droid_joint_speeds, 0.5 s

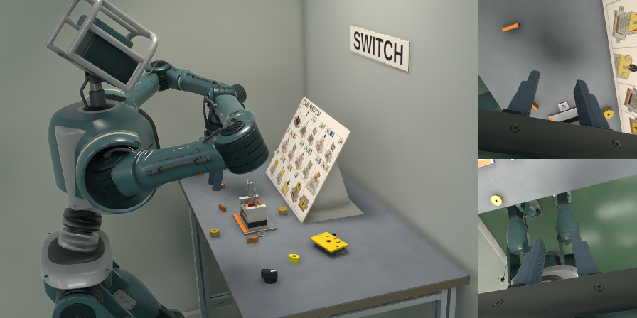R joints 111 41 -89 128 -59 92 -92, 276 -120 1023, -17 0 -99, 0 -100 0, 33. L joints 109 55 -110 112 93 -84 -68, 436 259 932, 6 9 -99, 84 -55 0, 45. Torso joints 347. Base. Camera 29 -1456 1586, 21 91 -35, 97 -25 -7

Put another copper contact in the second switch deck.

[0.00, 0.00, 0.00, 0.00, 0.00, 0.00, 0.00, 0.70, -0.09, 0.46, -0.29, 0.22, -0.38, 0.08, 0.76, 0.59, 0.000, 0.000, 0.000, 0.000]
